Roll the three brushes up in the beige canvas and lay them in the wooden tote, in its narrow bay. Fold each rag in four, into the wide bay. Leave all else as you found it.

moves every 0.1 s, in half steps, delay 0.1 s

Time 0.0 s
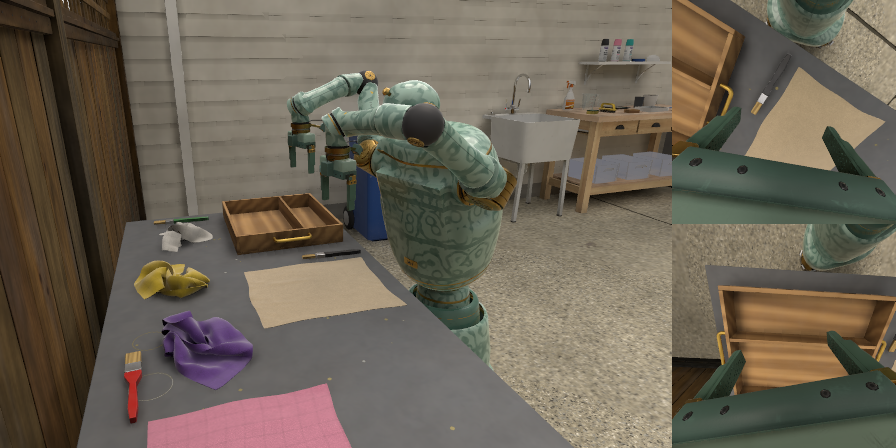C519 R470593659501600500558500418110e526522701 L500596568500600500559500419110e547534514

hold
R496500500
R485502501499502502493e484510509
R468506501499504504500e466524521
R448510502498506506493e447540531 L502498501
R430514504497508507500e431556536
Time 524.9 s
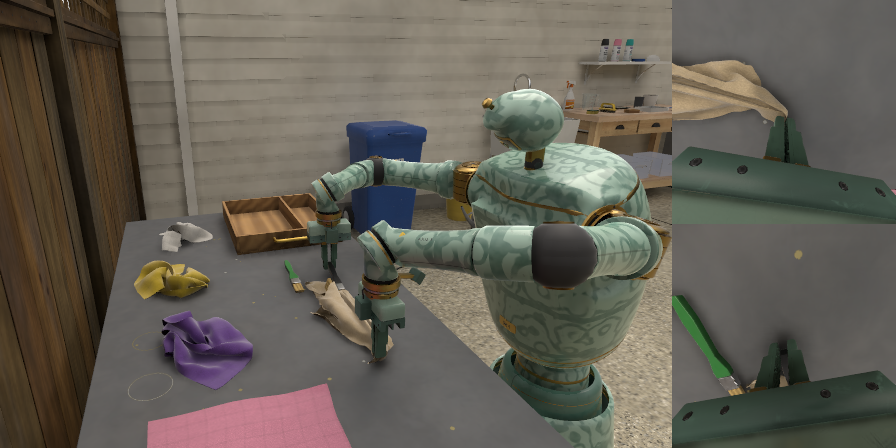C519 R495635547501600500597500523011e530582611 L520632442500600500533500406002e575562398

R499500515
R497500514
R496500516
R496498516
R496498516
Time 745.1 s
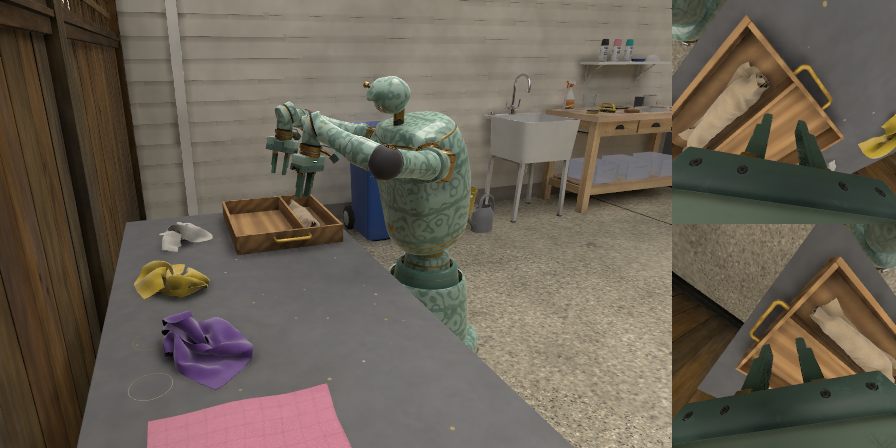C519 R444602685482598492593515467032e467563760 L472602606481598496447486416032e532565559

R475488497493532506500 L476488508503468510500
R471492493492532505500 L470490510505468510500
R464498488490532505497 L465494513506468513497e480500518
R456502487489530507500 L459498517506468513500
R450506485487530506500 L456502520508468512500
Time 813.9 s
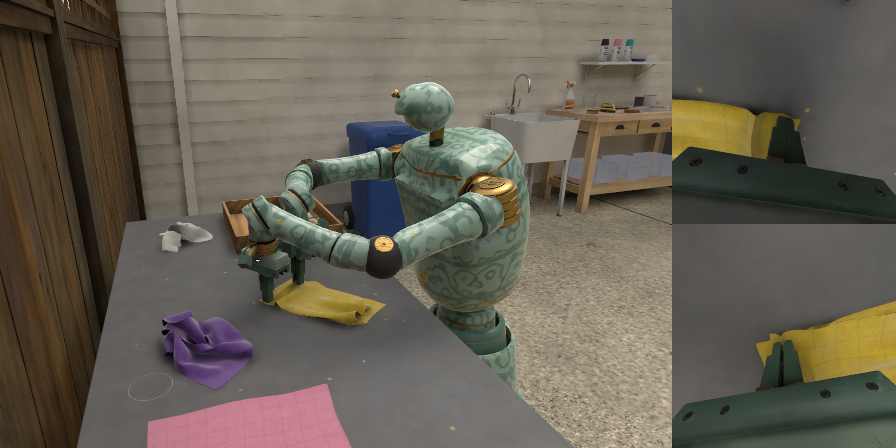C519 R475638530498600497583500443002e478584604 L458639506502600503417500556000e524599481

L501474498500500500534
L501474498
L500478500498500499507
L500484500
L502490501
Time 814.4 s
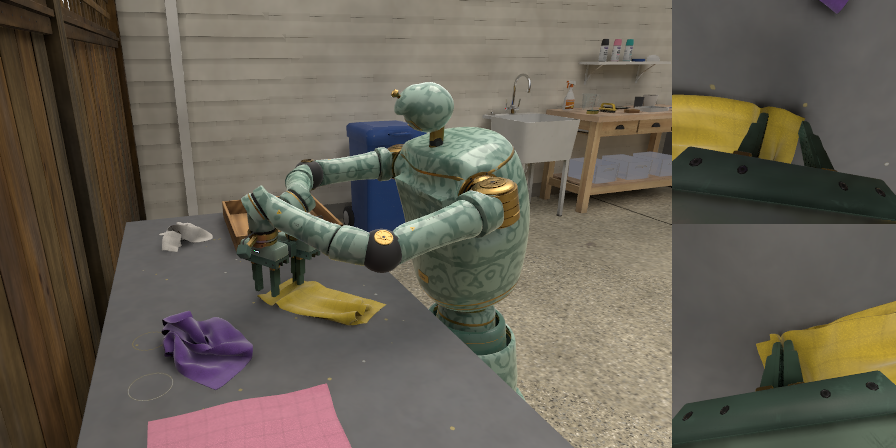C519 R475638530498600497583500443002e478584604 L458633505502600502417500556042e523595481

hold
L500498500
hold
hold
L499500502
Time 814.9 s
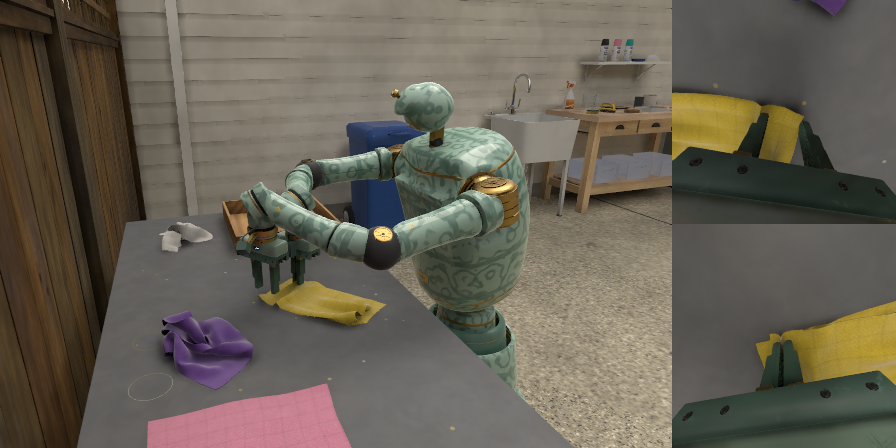C519 R475638530498600497582500443002e478584604 L458631505502600502417501556042e523594481

L497502503501500498500
L493504506499500497500
L491506507498500495500
L490508509
L491510507497502497500
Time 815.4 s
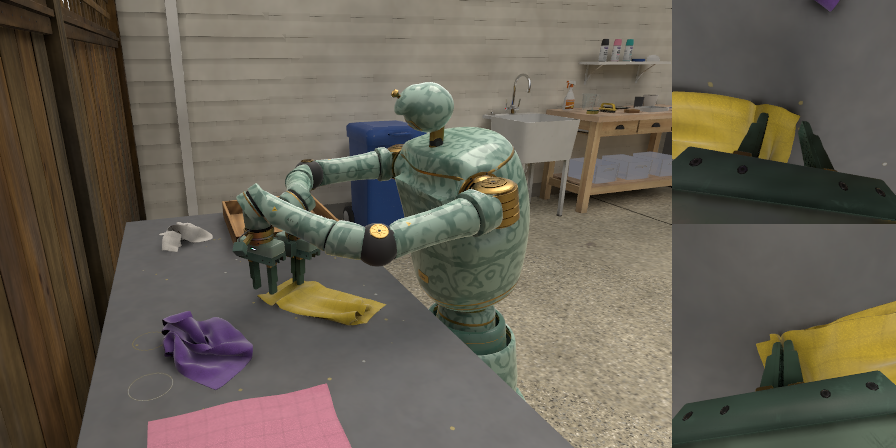C519 R475638530498600497582500443002e478584604 L456633507505600501417504556042e521593484

L494514504
L497516503
L499516502
L500514500
L500510500
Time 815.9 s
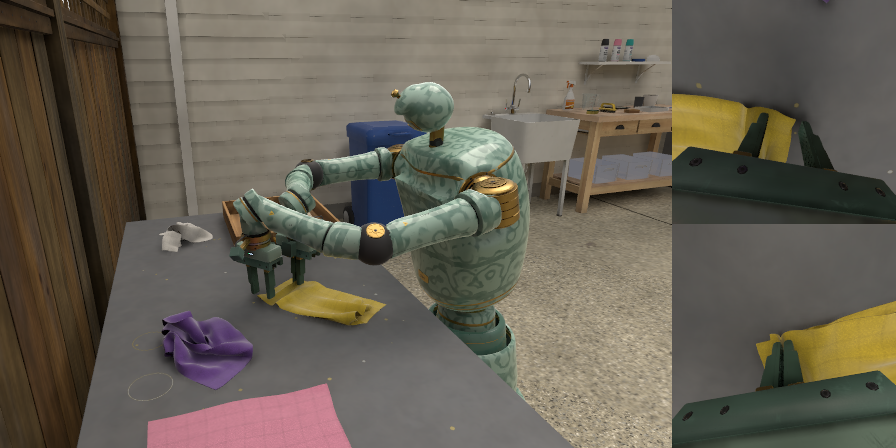C519 R475638530498600497583500443002e478584604 L455636508506600500418505557042e520594488

L500506500
hold
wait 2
L503502499
L501504498
L500506500
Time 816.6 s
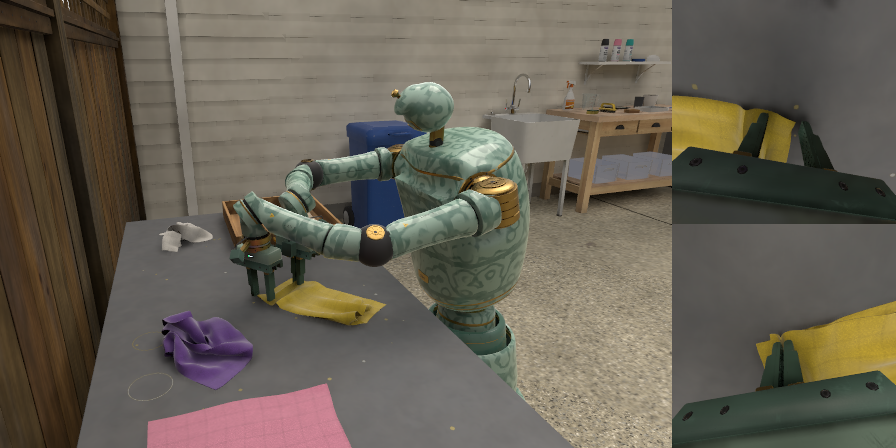C519 R475638530498600497583500443002e478584604 L455638508506600500418505557042e520595488

L499506502
L502506501
L500506500
L500506500
L500508500
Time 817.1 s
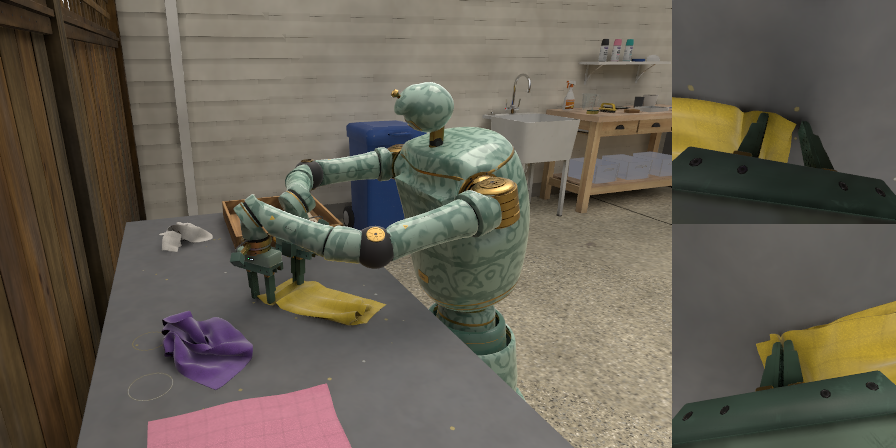C519 R475638530498600497583500443002e478584604 L455639508506600500418505557041e520596488

hold
hold
L501506498501498498496
L503506499
L503506497499500497495
L505506498
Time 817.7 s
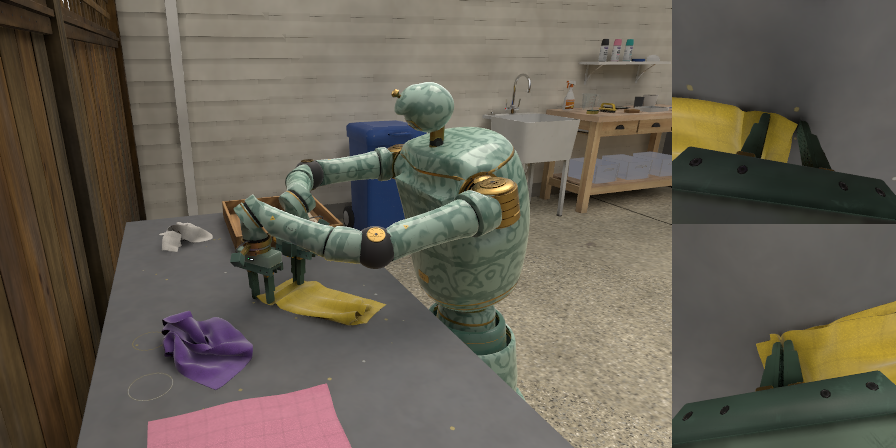C519 R475638530498600497582500443002e478584604 L455639508506600501418504557037e520596488

L506506496499500497493
L506508496
L506508496500500500495
L507506494
L506508496501500498496
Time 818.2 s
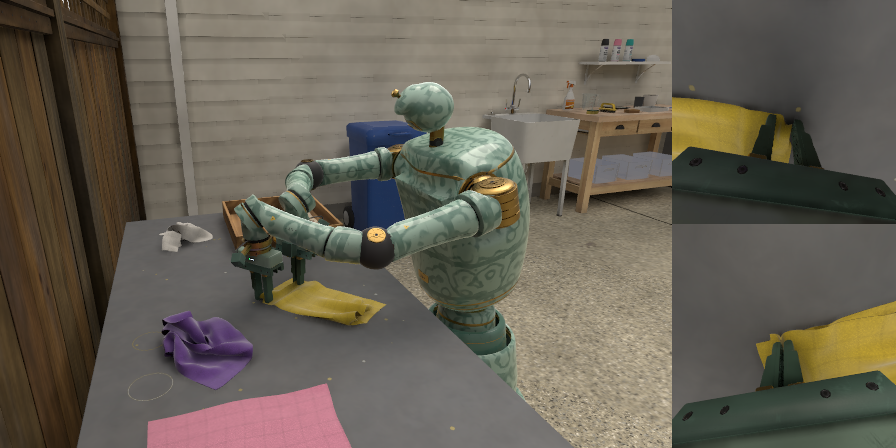C519 R475638530498600497582500443002e478584604 L456639507506600500418504557021e521596487

L505508498
L503508497500500500495
L504506495
L503506497501500498496
L506508496
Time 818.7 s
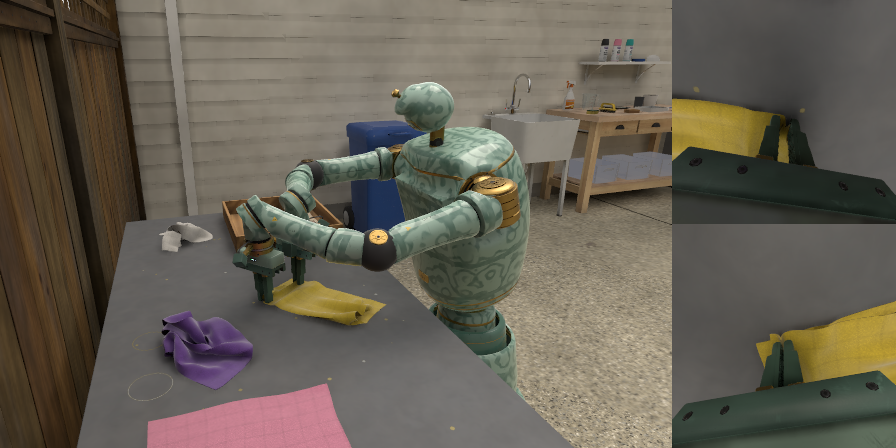C519 R475638530498600497583500443002e478584604 L457639507506600500418504557012e522597485

L506508496498500499497
L506506496
L506508496500500500497
hold
hold
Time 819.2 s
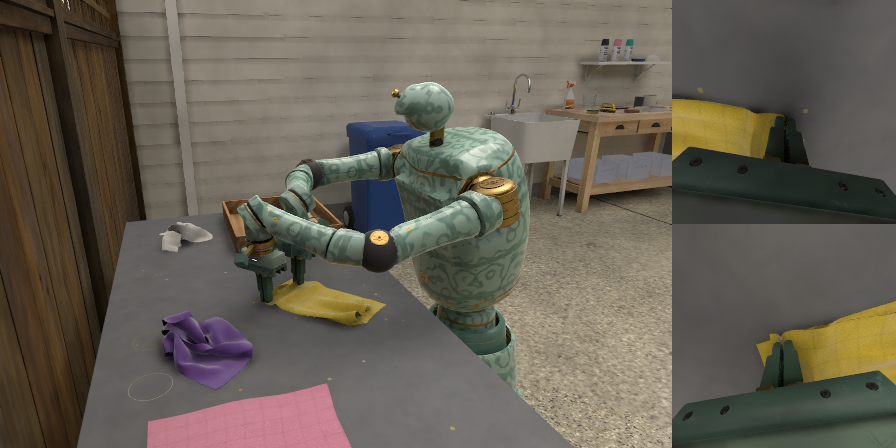C519 R475638530498600497583500443002e478584604 L458639506506600500418505557003e522597484

L503508499501500498504
hold
hold
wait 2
R500502500 L501504498
R503496499 L503498499
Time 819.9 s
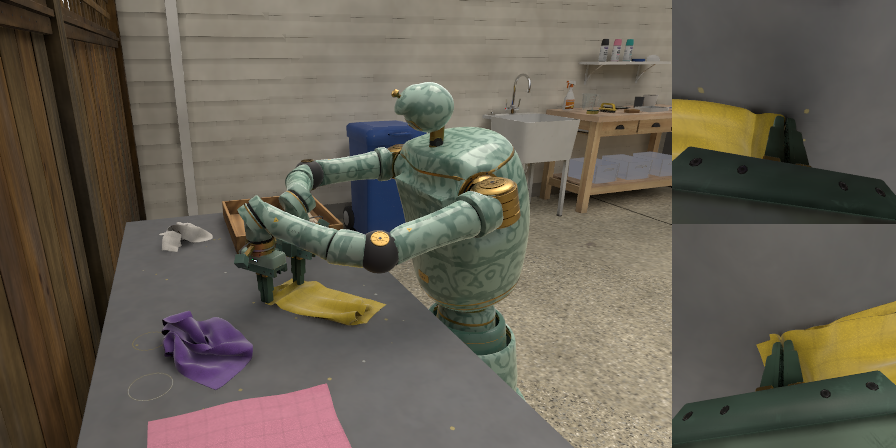C519 R475638530498600497583500444002e478584604 L458639506506600501418504557003e522597484

R503488499 L503490497499500502500
R503478499 L504478495
R504470500 L505468498501498503500
R505468498 L505466498503498503500
R503470497 L505468498503500503500
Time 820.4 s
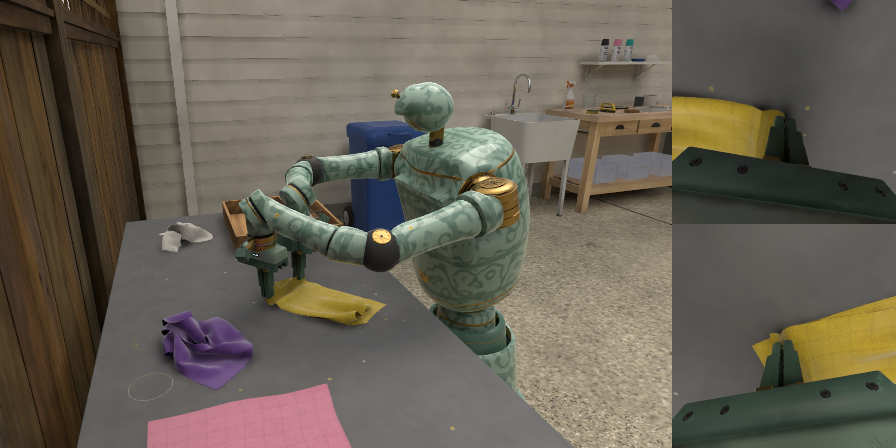C519 R475634530498600497583500443002e478581604 L458635505504600501417503556003e523595482

R503474497 L503472497
R503480499 L503480499502500501500
R502488501 L502486501
hold
hold
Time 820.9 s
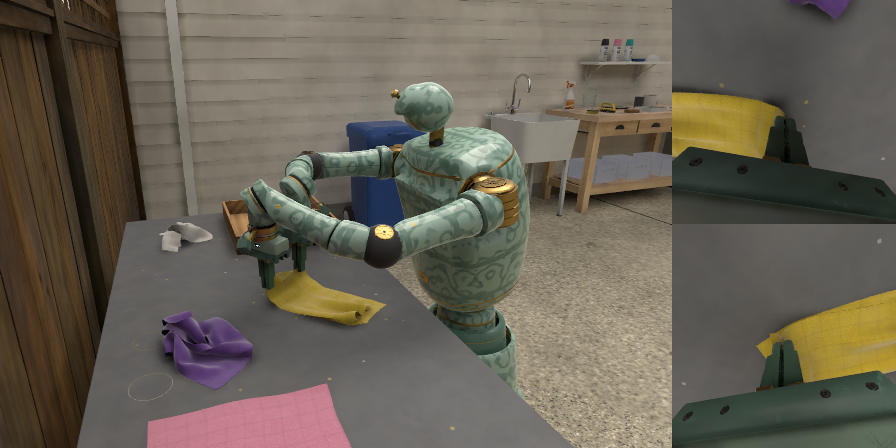C519 R476629530498600497583500443002e478577604 L459629505503600503417501556003e523592480

L500500500
hold
L502500501499500502500
hold
hold
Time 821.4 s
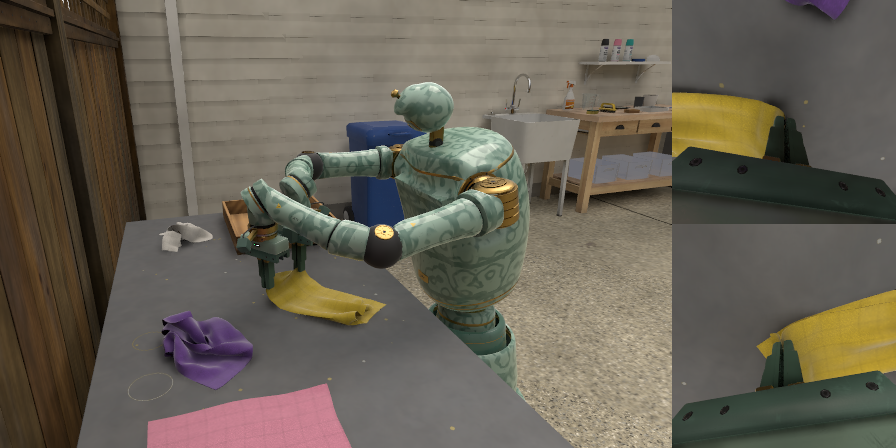C519 R476629530498600497583500443002e478577604 L459629505502600502417501556003e523592480

R500502500 L500502500
R500508500499500502500 L499508502
R500516500 L499516504
R499522502 L498522506
R499524504 L498522506501500503500
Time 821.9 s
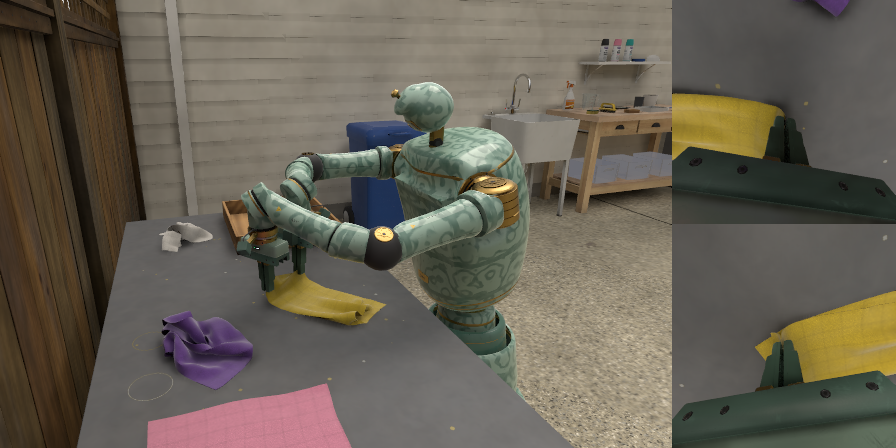C519 R476632530498600497582500443002e478579604 L458633505502600502417501556003e523594480

R499520502 L500522506
R501514503 L501516503
R502510501 L499508502
L499502502
hold
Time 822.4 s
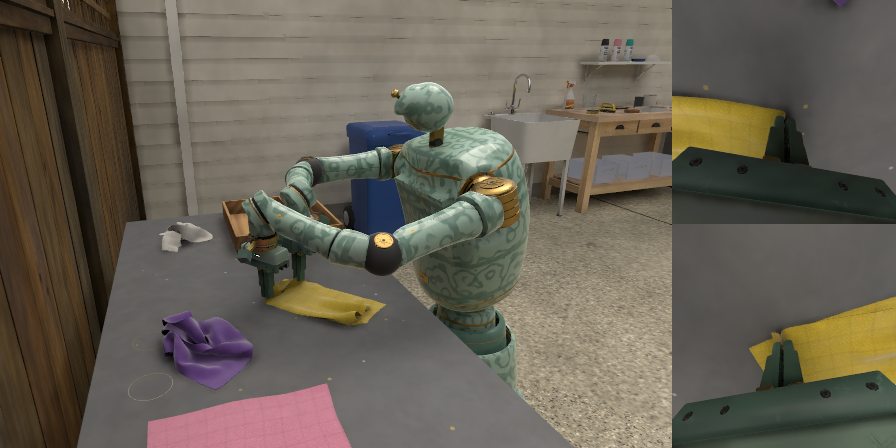C519 R475636530498600497583500443002e478582604 L458636506501600503417500556003e524597481

L502500501
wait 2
R498500499500502500500 L503498499503500497500
R495502496499502497510 L503498499509500493500
R494504493498500495504 L502498501512502492500
R493504495497500497506 L502498501512500492500
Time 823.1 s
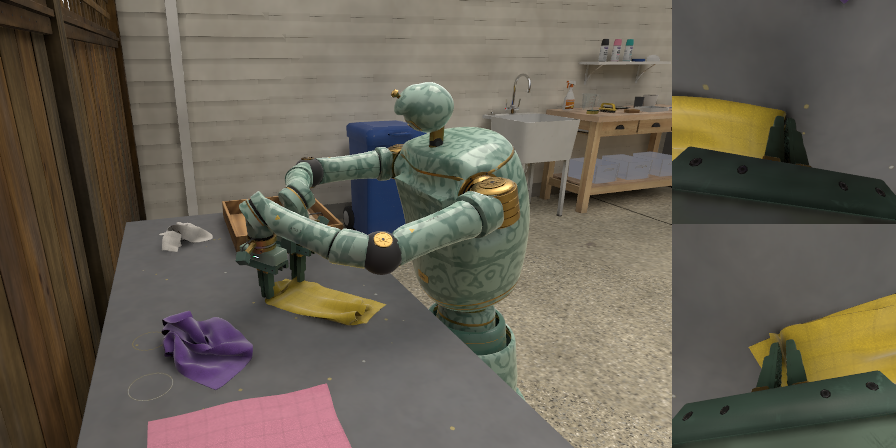C519 R474636529499600496582499443011e478582604 L458636506505600507418500557003e523596481

R491502501
R492500505500500500519 L500498500503500499500
R491498507
R491498507500500500508
R491500507
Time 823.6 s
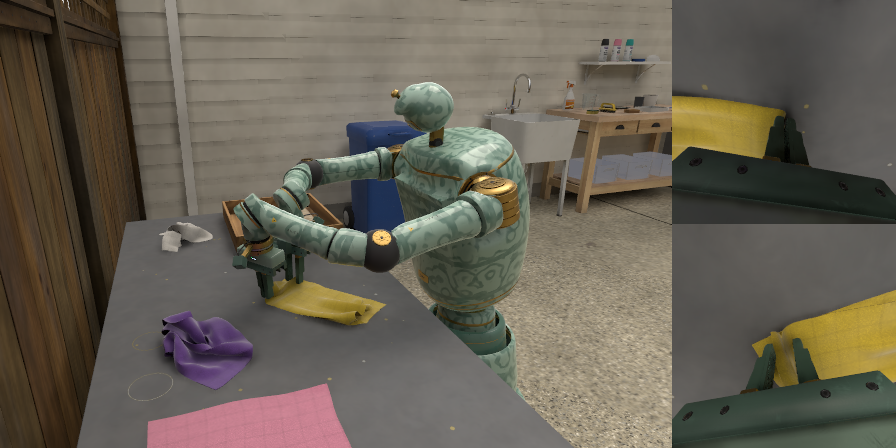C519 R472636530500600496582497443032e478583605 L458636506508599511418500557003e523596482

R493502506
R499504504
R501504503
hold
hold
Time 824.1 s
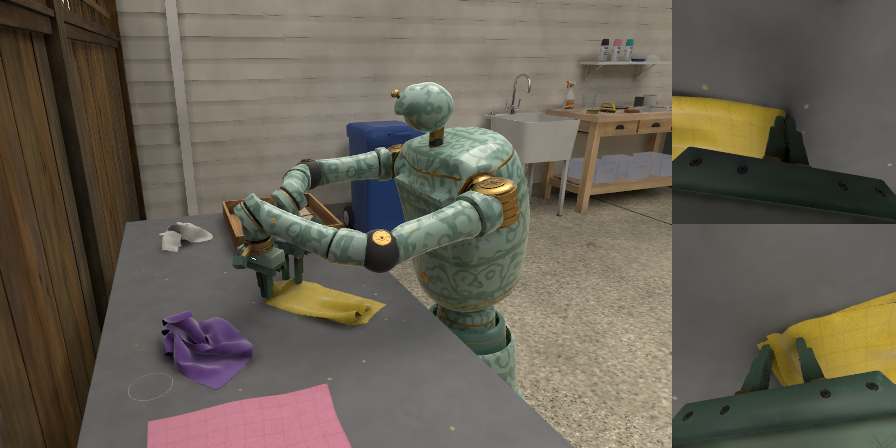C519 R471637531500600496582497443032e477584605 L458636506508599511418500557003e523596482

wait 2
R500502500
R500504500
R502506501
R502506501
R502508501
hold
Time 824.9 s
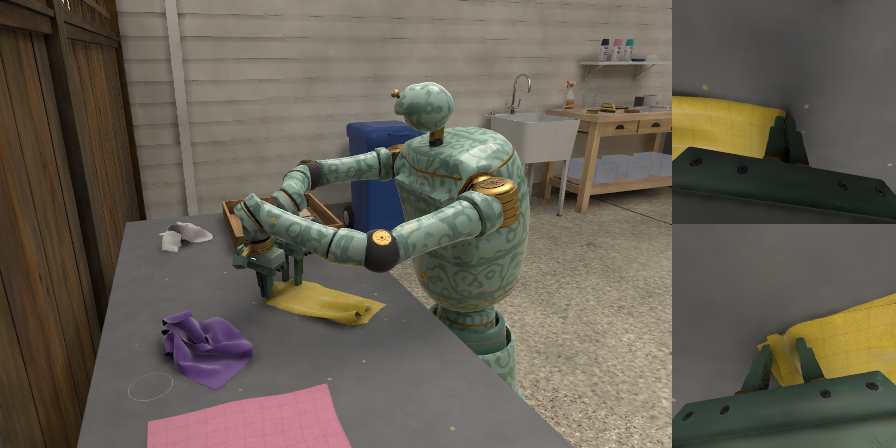C519 R471638531500600495582497443033e478584605 L458636506508599511418500557003e523596482

hold
hold
hold
R503506499501500498493
hold
R505506498498500499496
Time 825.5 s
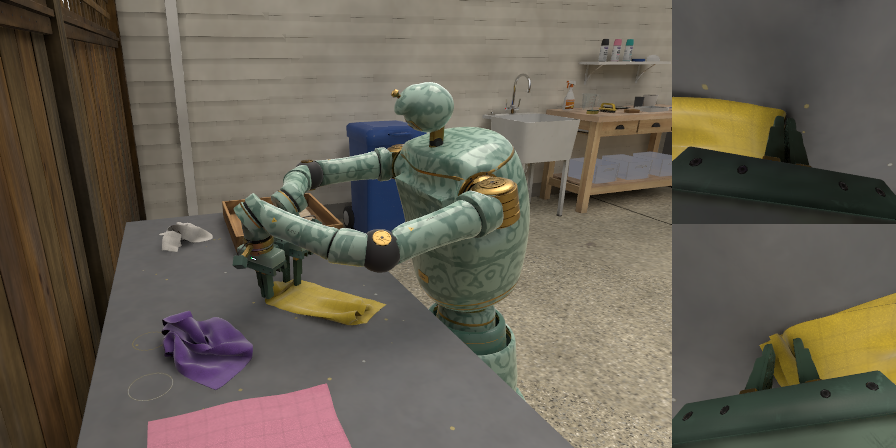C519 R471638531500600496582498443026e478584605 L458636506508599511418500557003e523596482

R505506498
R506506496498500499495
R508506497
R508506497500500500494
R507506498
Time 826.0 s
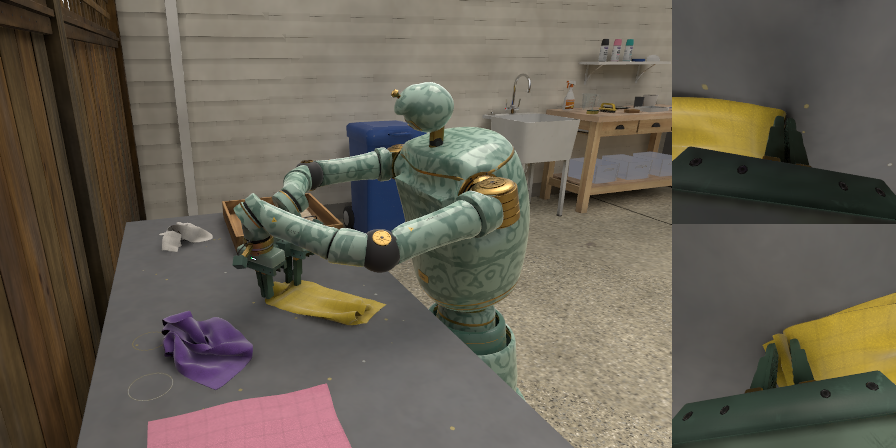C519 R472638530500600495582497443013e478584605 L458636506508599511418500557003e523596482

R506506496501500498495
R506506496
R506506496500500500497
R508506495
R508506495
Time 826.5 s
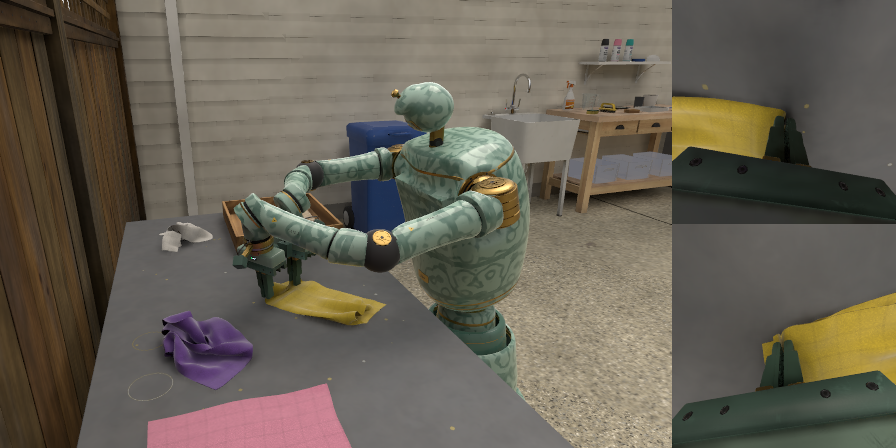C519 R473638529500600496582498443003e478584604 L458636506508599511418500557003e523596482

R508506497
R504506500498500499497
hold
hold
R503506499501502498504
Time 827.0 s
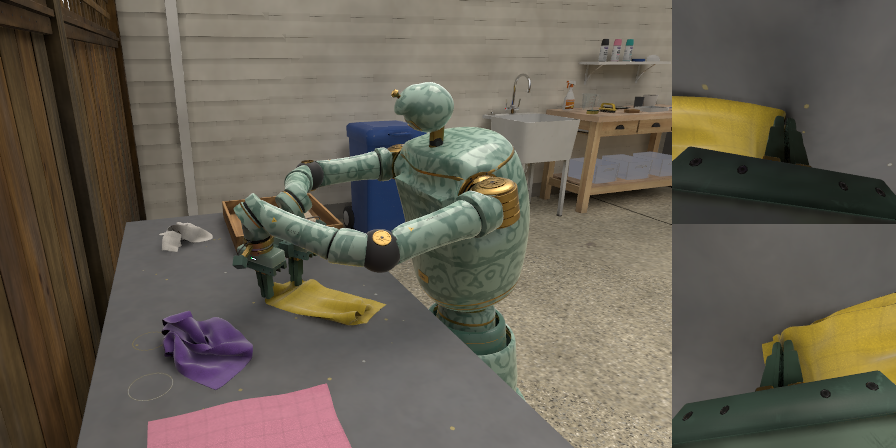C519 R474638529500600495582497443002e478584604 L458636506508599511418500557003e523596482

hold
R502504501500500500510
R501502503500500500506
R496502505
R494504504500500500505
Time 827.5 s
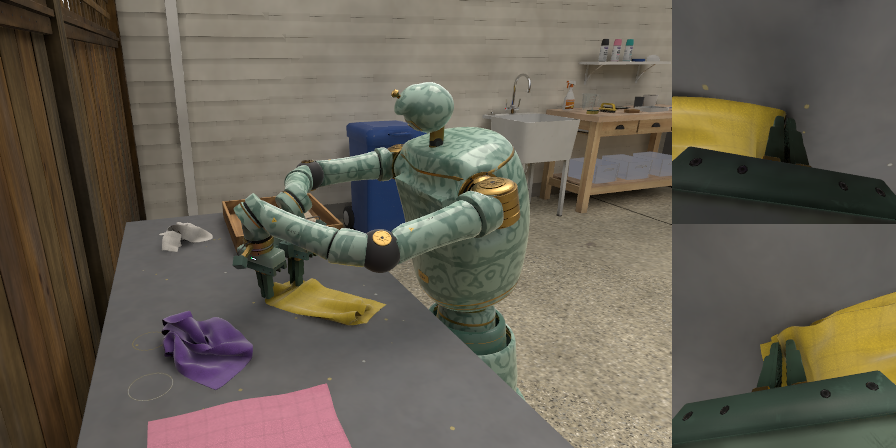C519 R474638529500600496582497443007e478584603 L458636506508599511418500557003e523596482

R494504504500500500512
R495504507
R493504506500500500505
R493504506
R493502506500500500505
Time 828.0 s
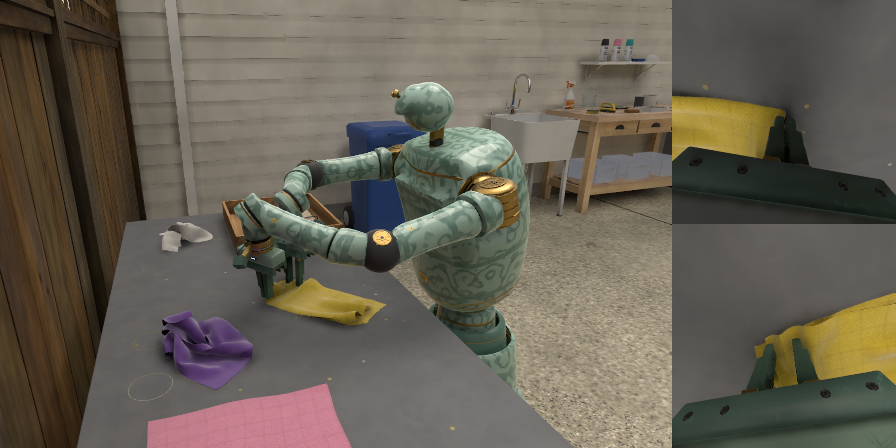C519 R472638530500600496582497443023e478584604 L458636506507599511418500557003e523596482

R493502506
R493502506500500500505
R493502506
R493502506
hold
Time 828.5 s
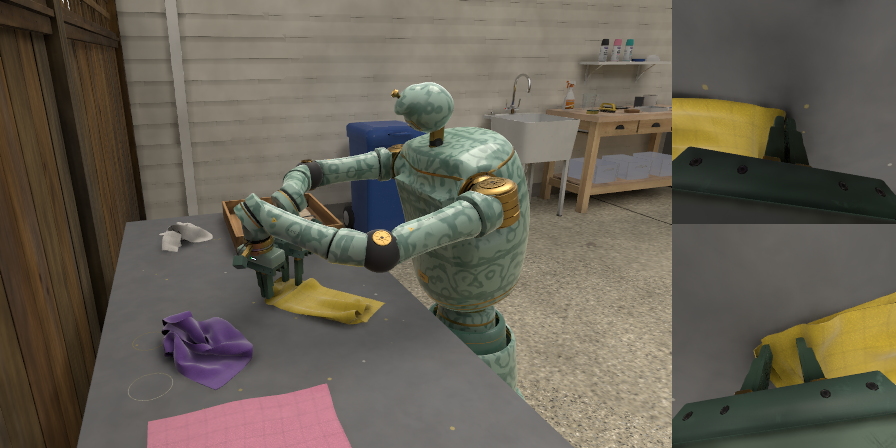C519 R470638531500600496582497443033e478584605 L458636506507599511418500557003e523596482

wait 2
R499500502 L499500502
R499498502 L496502505501500498510
R499494502501500503500 L491504507501500498505
R501488503502500505500 L488504510500500500510
R501484503 L485502511
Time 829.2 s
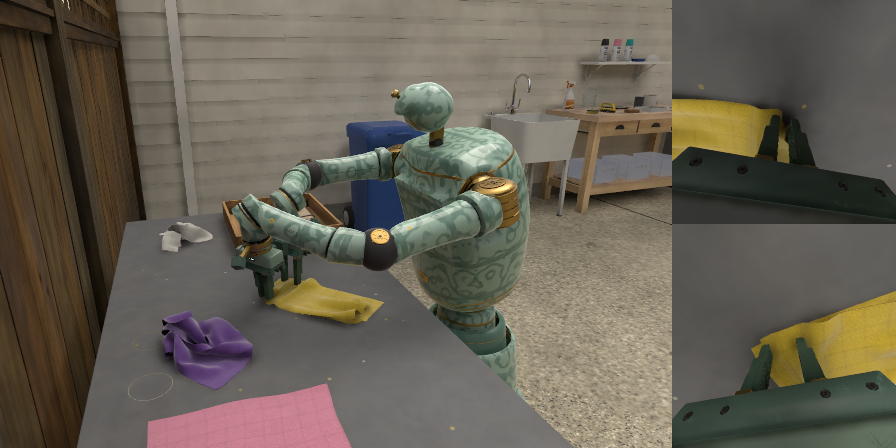C519 R470638531500600496582498443033e477584606 L457637507509599512418500557013e522595484

R500480504502500501503 L482498513499500502515
R500480506 L485492511497500501500
R500478506500500500507 L488484508495500502506
R502476505 L492472505493500506500
R505474504500500500506 L495462502490500509505
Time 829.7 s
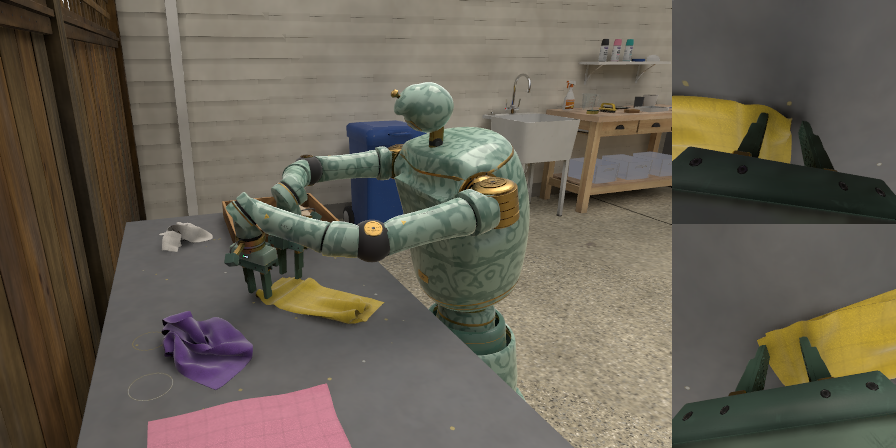C519 R470633532498600497582500443042e477580606 L453635509507599509418501557042e519592490

R513476499 L507462494491500507500
R522482491500500500505 L520470486492500505506
R536486479 L535480475
R547488471500500500505 L549486467499500502505
R554490465 L557490462
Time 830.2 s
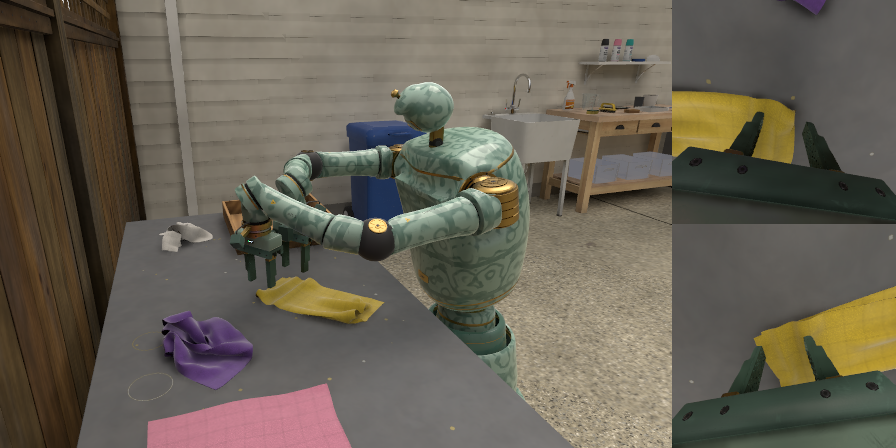C519 R474628531498600497582500443053e478576605 L456628507502600503418500557053e521591483

R556492466500500500506 L559492462501500498505
R554492465 L560494465
R553490467500500500505 L560494465501500498505
R553490467 L557492464
R550492470 L553492467
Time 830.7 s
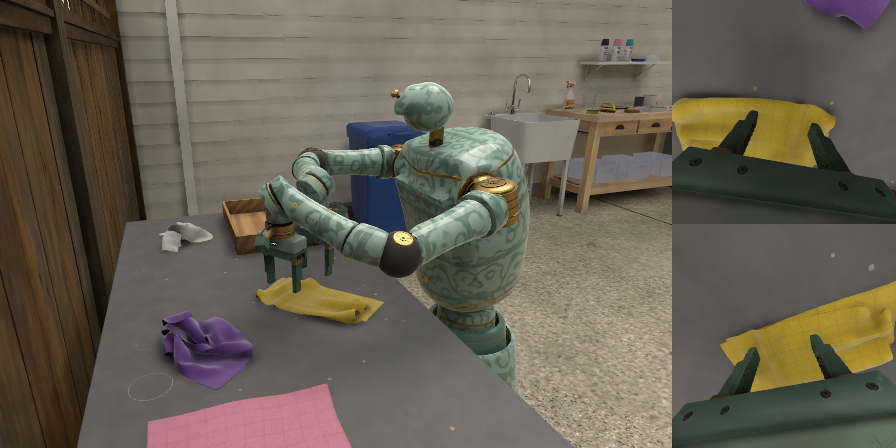C519 R489626521498600497582500443069e483572594 L472626497501600503418499557068e534591463

R537494476 L541494475
R525496486 L527496485
R511498493 L514498492
L505500498501500498503
hold
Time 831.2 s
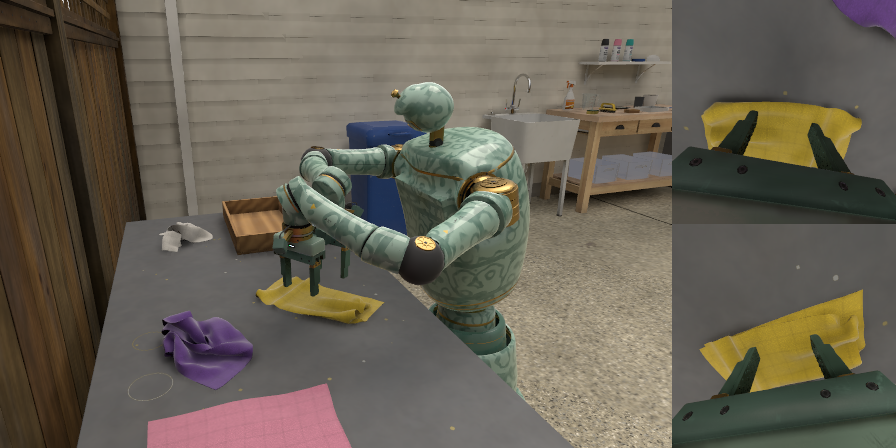C519 R496625517498600497582500443069e485571590 L480624492501600503418500557068e540590458

hold
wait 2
R501502503 L501502503
R499508502498498499500 L501506503500498500500
R495516502497494501500 L501516503501494498500
R492524503497492501500 L500524504501492498500
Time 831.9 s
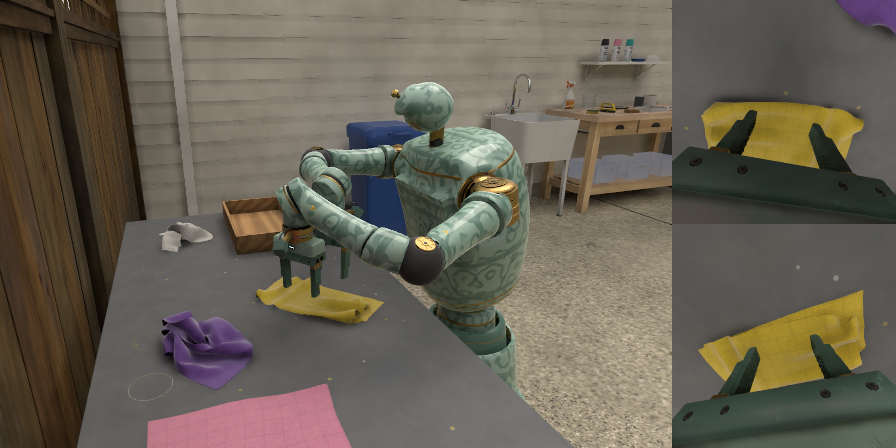C519 R496626517498600497582500443069e485572590 L480625492502600503417500556071e540591458

R492532505497490501500 L502532507503490499500e502530505
R492534505497488501500 L502534507503488499500
R490532505497488503500 L502532505503490499500
R492528505497490503500 L500526504502492501500
R494520504 L501520503502494501500
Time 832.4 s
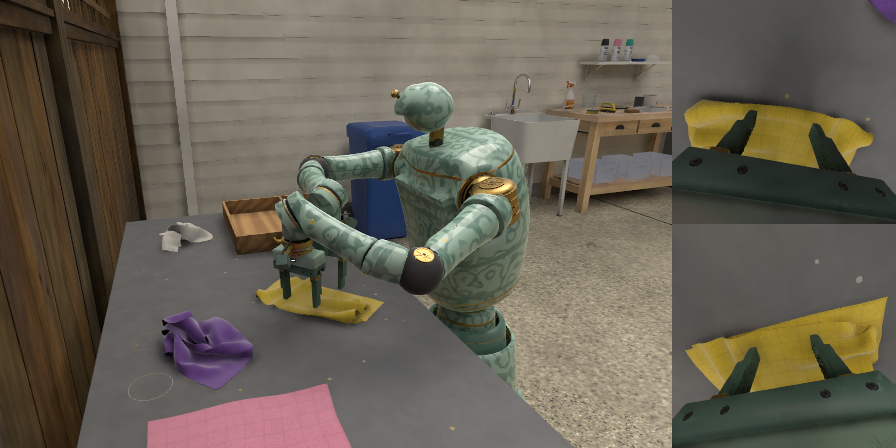C519 R493634518497600494588500452069e483580593 L480634493503600505412500548071e540598459

R497512503500496500500 L501512503500496500500
L502506501
L502502501500498500500
L502498501
hold
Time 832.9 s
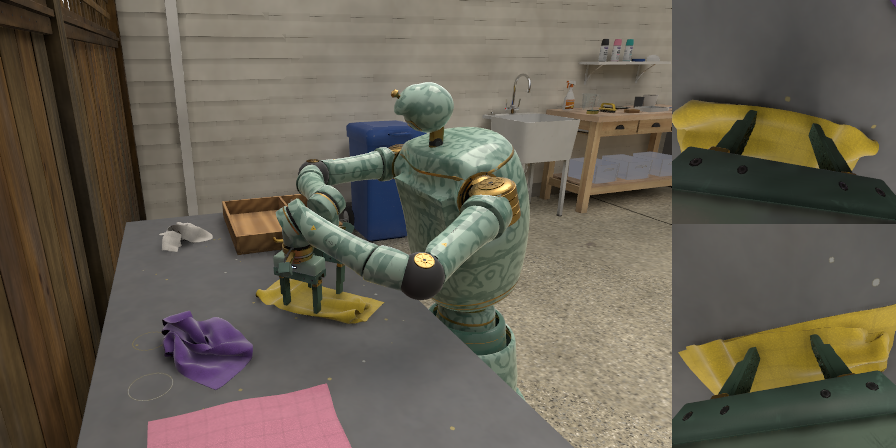C519 R493637518497600494589499454069e482581593 L480637494503600506411500546071e541599459

R500500500
R500502500 L502502501
R502504501 L500506500
R502506501 L500506500
R502506501 L502506501
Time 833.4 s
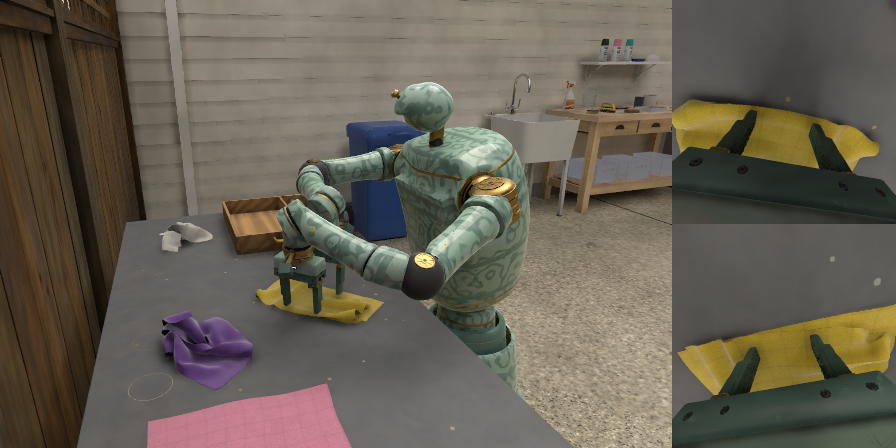C519 R493637518497600494589499454069e482582593 L480637494503600506411500545071e541600459

R500506500 L502506501
R500506500 L502506501
R502506501 L500506500500500500497
R502508501 L500506500
R500506500 L500506500
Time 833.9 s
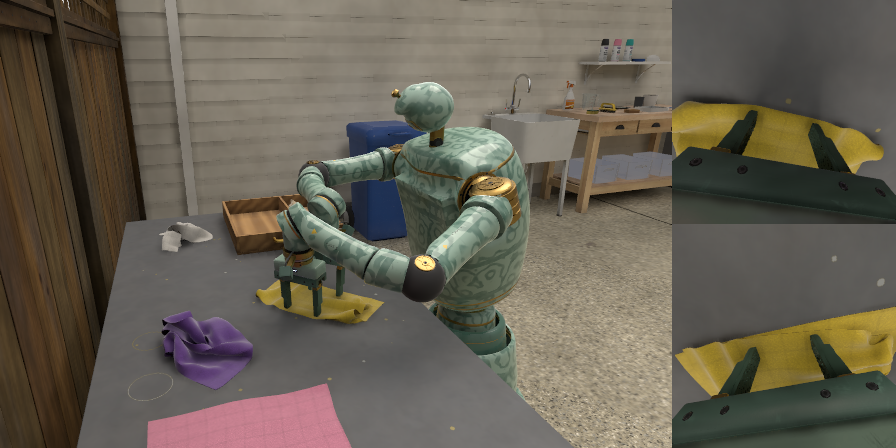C519 R493638518497600494589500454069e483582593 L480639494503600506411500545068e541601460

R500506500498500499495 L500508500500500500496
hold
L500506500
hold
R502506501501500498495 L500506500500500500495
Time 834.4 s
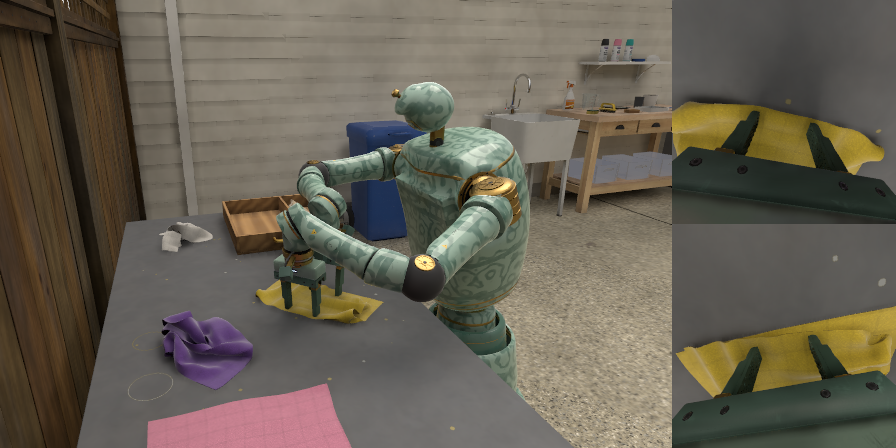C519 R493638518496600493589500454064e483583593 L480639494503600506411500545064e541601460

hold
R502506501501500498495 L500506500502500501495
hold
R501504498498500499495 L502506501500502500495
hold
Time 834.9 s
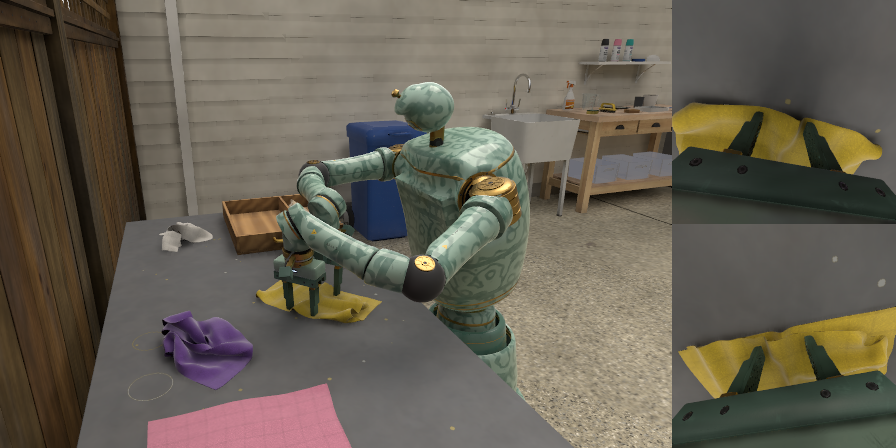C519 R493638518497600494589500454050e483582593 L480639494503600506411500545050e541601460

R500506500498500499495 L500506500500500500495
hold
R502506501501500498496 L500506500503500499495
hold
R502506501500500500494 L502506501500500500495
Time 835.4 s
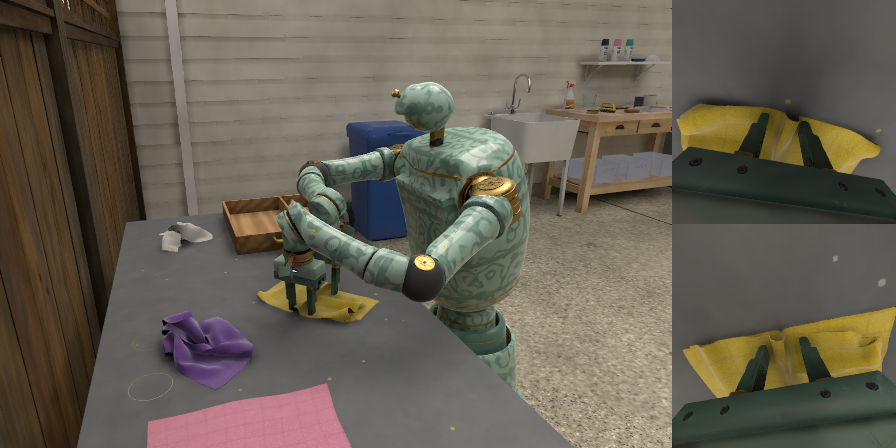C519 R493638518497600493589500454041e482583593 L480639494503600506411500546041e541601460

hold
R500506500501500498496 L500506500500500500495
hold
R500506500498500499494 L500508500500500500495
hold
